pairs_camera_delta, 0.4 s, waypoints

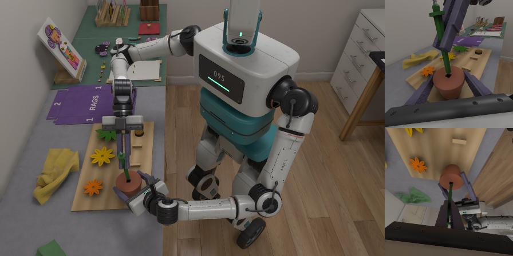R -228 126 982, 2 100 2, 100 -2 2, 9. L -230 196 1057, -61 -19 77, 74 -49 46, 91. Base. Camera 966, 0 -69 -72

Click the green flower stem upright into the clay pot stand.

R: position x=+0 y=+12 z=+10 rotation rx=-0.1 ry=-0.4 rz=+0.3 grip=-9 | L: position x=+0 y=+0 z=+0 grip=-6 | base forward=+0 left=+0 turn_left=+0.0
